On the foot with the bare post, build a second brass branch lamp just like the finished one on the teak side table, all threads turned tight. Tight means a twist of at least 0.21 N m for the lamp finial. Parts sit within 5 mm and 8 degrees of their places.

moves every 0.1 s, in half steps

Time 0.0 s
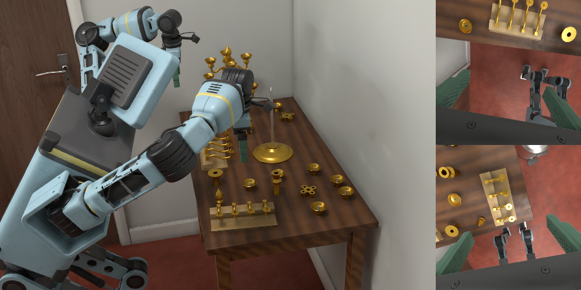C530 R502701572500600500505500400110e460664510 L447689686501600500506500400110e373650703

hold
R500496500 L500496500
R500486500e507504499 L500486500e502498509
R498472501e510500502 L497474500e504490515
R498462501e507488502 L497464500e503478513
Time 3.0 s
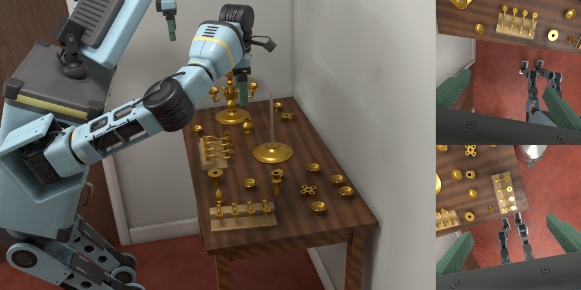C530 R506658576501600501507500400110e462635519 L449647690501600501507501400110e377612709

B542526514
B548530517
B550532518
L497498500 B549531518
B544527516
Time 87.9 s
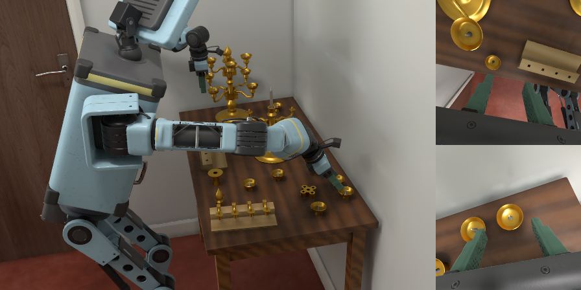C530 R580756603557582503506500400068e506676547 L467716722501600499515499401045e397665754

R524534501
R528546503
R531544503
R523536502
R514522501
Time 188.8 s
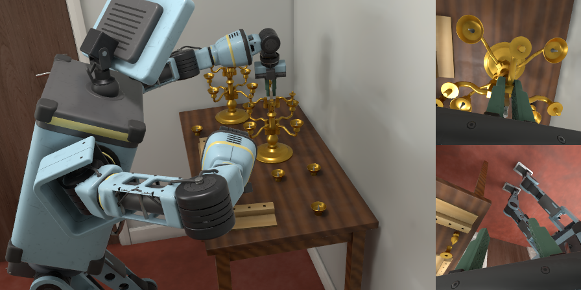C530 R480712521473595516439496421060e483648437 L533710688503599510600497497011e456668669

hold
L500502500
hold
hold
L500504500
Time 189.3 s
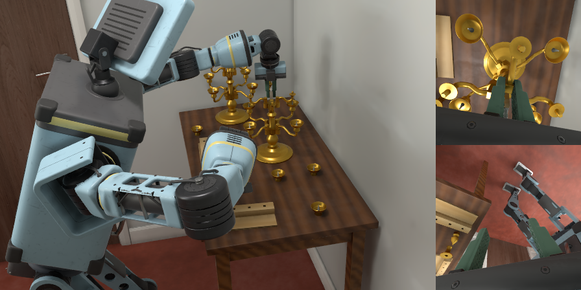C530 R480712521473595516439496421060e483648437 L533711688503599510600497497011e456669669

L500512500
L500514500
L500514500
hold
hold
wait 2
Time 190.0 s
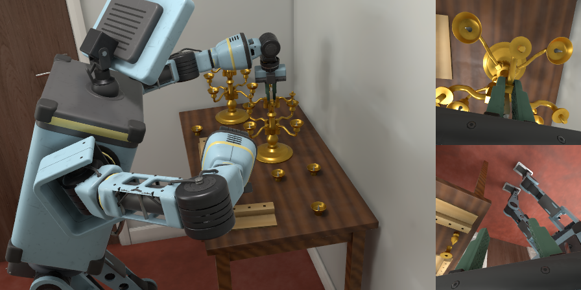C530 R480712521473595516439496421060e483648437 L533714688503599510600497497011e456670669

L500502500500500500510
hold
hold
hold
L500496500
L500474497
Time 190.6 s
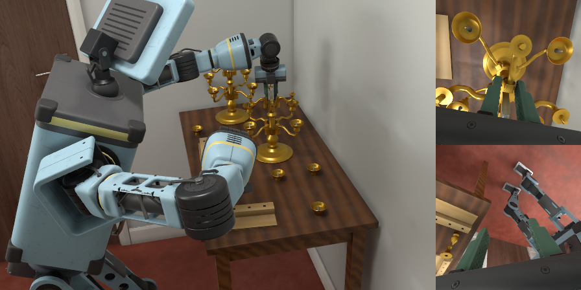C530 R480712521473595516439496421060e483648437 L533714688503599510600497497021e456670669

L499450496500502500500
L498434491502512499500
L491434486502526499500
L474448475503546500500e463484531
L459466464504564499500e445494546
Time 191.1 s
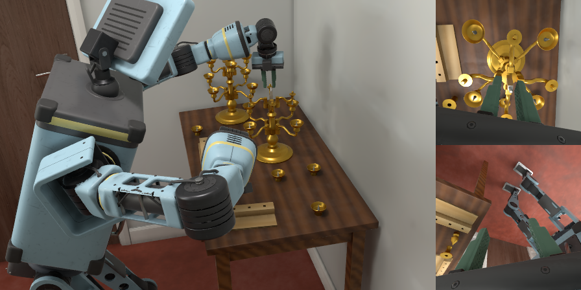C530 R480712521472595516439496421060e483648437 L531699684506599511597497477022e453665672

L447486455504574499500e434508549
L443500454504574499540e433512545
L443512454505574496540e431514542
L443520454503574497540e431514536
L443528454503574497528e436512530
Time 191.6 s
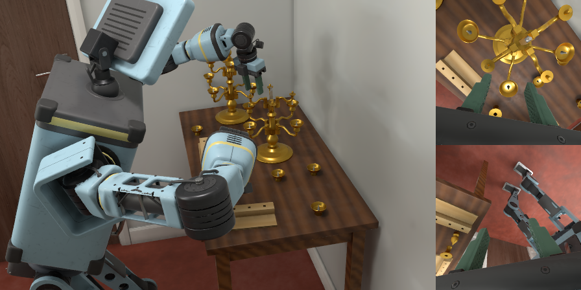C530 R480712521472595516439496421060e483649437 L515700672516598510561498421058e435667684

L446532454502574496500
L450536456501574494500
L451540457499574496500
L453544459499574496500
L454546460499574496500
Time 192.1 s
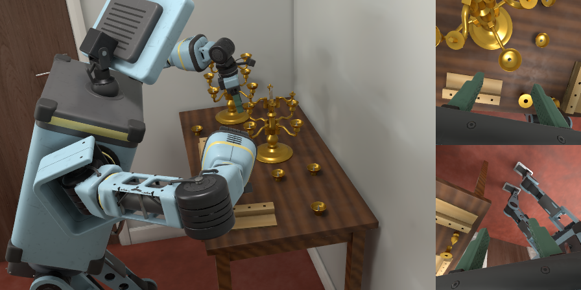C530 R480712521472595516439496421060e483648437 L502710661523597498497499400072e418670690

L456550459499574496500
L457552461499572496500
L458554462498572494500
L459554464496572495500
L461558465496572495500
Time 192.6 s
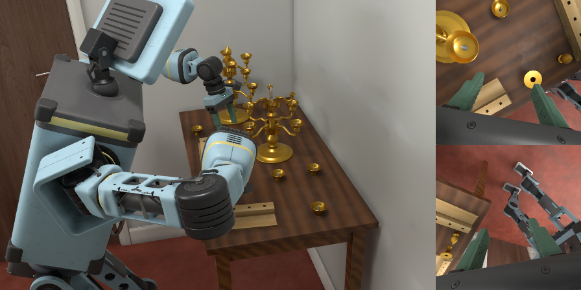C530 R480712521473595516439496421060e483648437 L490724650521596482435500424072e408672692

L463558468495572497500
L466560468495572497500e502506499
L469562469495572497500
L470560470495572497500
L473560473496568498500
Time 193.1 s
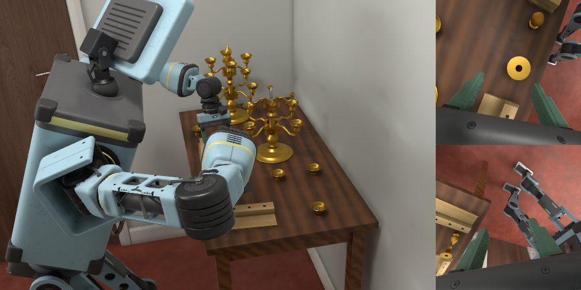C530 R480712521473595516439496421060e483648437 L481740642507594468402501481072e408675692

L481552480497556500500
L487538485497542500500
L494520492497522500500
hold
hold
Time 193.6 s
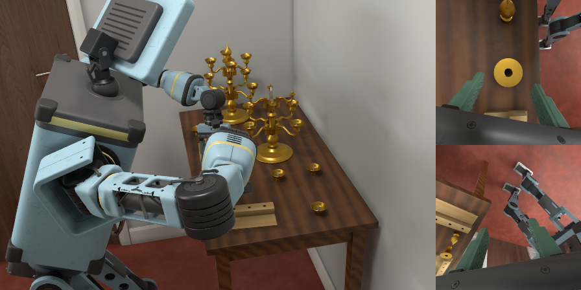C530 R480712521473595516439496421060e483648437 L478748639497594465401501513072e412679690

hold
L501520494
L498540488503500500500
L497550484
L497550481
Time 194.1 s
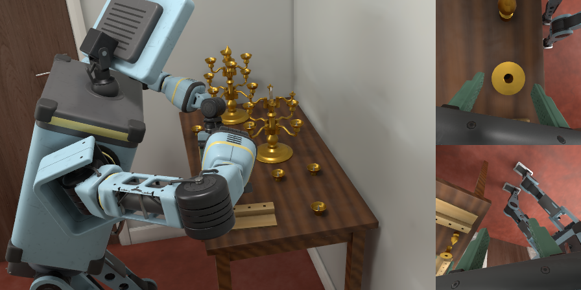C530 R480712521473595516439496421060e483648437 L477757636496594466401501512072e414682690

L497540484
L500526490
hold
L502504499
L500500500
L500500500500500500460
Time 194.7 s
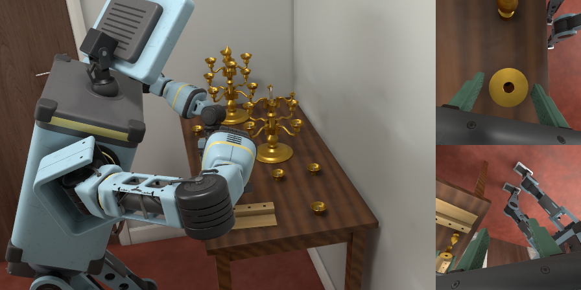C530 R480712521473595516439496421060e483648437 L477761634497594466401501512072e415685689

L500500500500500500460
L500500500500500500460
L500500500500500500460
L500500500500500500490
L500500500500500500490
L500500500500500500490
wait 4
L501474502500496500500
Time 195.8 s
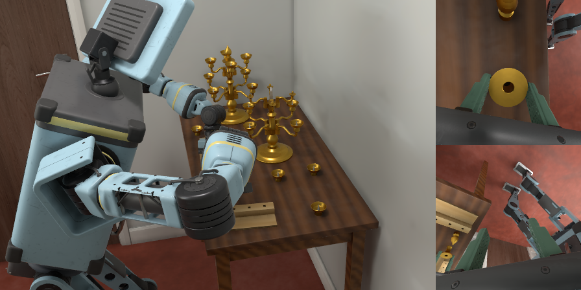C530 R480712521473595516439496421060e483648437 L477761634497594466401501512053e415685689

L505444503500488500500
L516414510500476500500
L524396519498464501500e481456511
L533386527500456500500
L540386532500454500500
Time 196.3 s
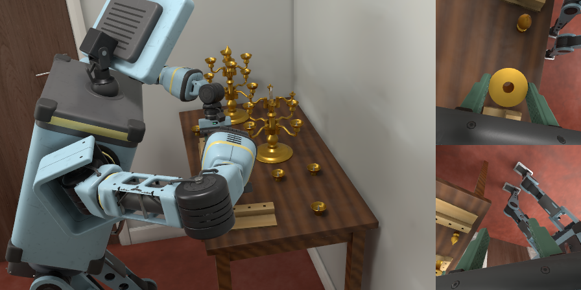C530 R480712521473595516439496421060e483648437 L482739638505594466401501487053e411676691

L545390535500454500500
L550390542500454500500
L553396545500454500500
L555398548500454500500
L561402551500454500500
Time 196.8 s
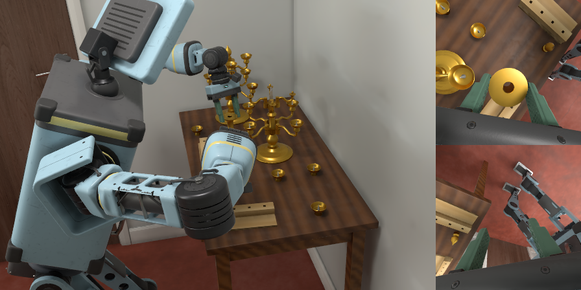C530 R480712521473595516439496421060e483648437 L495710649519594471415500447053e413670691

L564408556500454500500e540478492
L568414560500454500500
L574420564502454499500
L579430570502454499500
L583442574502454499500
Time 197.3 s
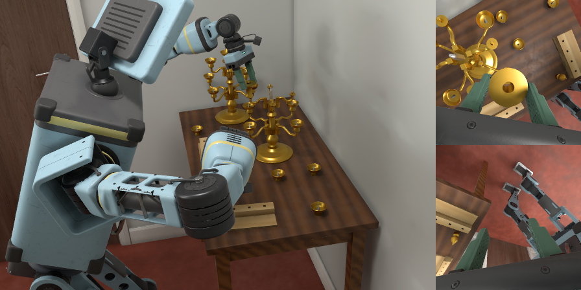C530 R480712521473595516439496421060e483648437 L514687666529594481446500416053e428665687

L585462577502454499500
L584484576502456499500
L563512557502466499500e546490474
L539530535502476499500e525498487
L517524517502486499500
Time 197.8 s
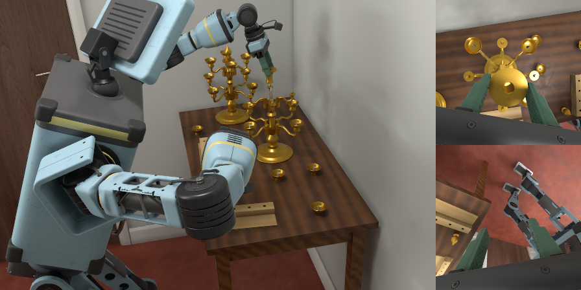C530 R480712521472595516439496421060e483648437 L532684681533594491475499403053e442662680

L504508505
hold
hold
L500500500
hold
L500506500
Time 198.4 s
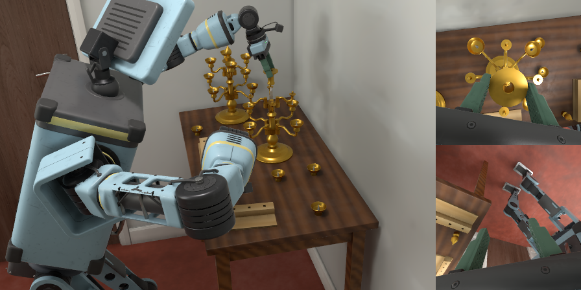C530 R480712521473595516439496421060e483648437 L533686682534594493479500402053e442662680

L500518500503500500500
L500526500
L500528500
L500522500
L497514500
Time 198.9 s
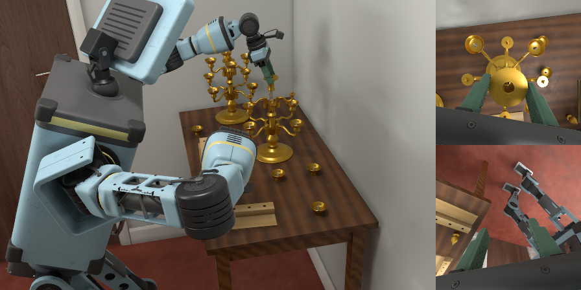C530 R480712521473595516439496421060e483648437 L533693682534594494479501402053e441665680

L499508498
L500506500
L500506500
hold
hold
hold
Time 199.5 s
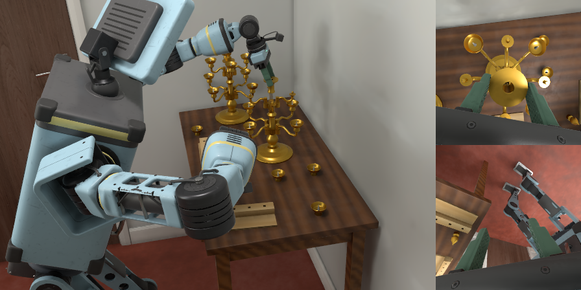C530 R480712521473595516439496421060e483648437 L533695682534594494479501402053e441666681

L500518500
L500536500
L500546500
L500538500
L500528500
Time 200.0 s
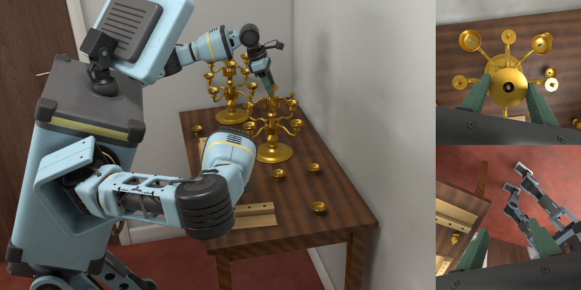C530 R480712521473595516439496421060e483648437 L533703682534594494479501402053e440669681

L500518500
hold
hold
L500502500500500500510
hold
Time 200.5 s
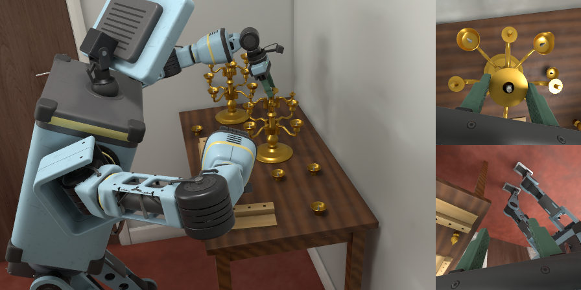C530 R480712521473595516439496421060e483648437 L533705682534594494479501402055e439670682

hold
hold
L497496500
L491474502
L483450501
